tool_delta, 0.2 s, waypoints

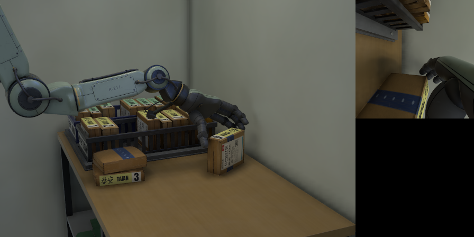R 127 434 1310, 56 69 -46, 63 1 78, 115, tips 18 -31 137, 28 144 137, 6 145 138, -16 145 133. Base. Camera 521, 0 27 96, 100 1 0

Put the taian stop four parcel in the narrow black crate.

R495500500498525501500t501500500i500500500m500500500r500500499 B500500500
